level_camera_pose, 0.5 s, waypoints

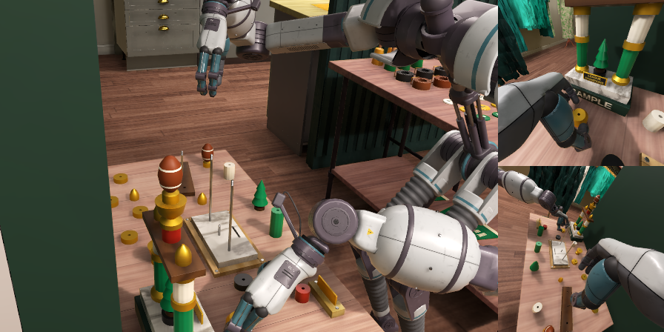R -67 408 1208, -1 100 -1, -19 -1 -98, 60, tips 22 18 153, 30 99 155, 6 98 154. L 17 678 683, -47 86 19, 36 -1 93, 33, tips 23 -21 138, 24 -95 139, 9 -54 93. Base. Camera 698, 3 47 88, 100 -6 0
R483602552499600499481499402060t500500500i500500500m500500500 L504670421453586519536499593033t500500500i500500500m500500500 B500500500

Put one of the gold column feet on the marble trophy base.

R483602552500600499481499402060i500501500 L504675421453586519536499593033t499500501m501500500
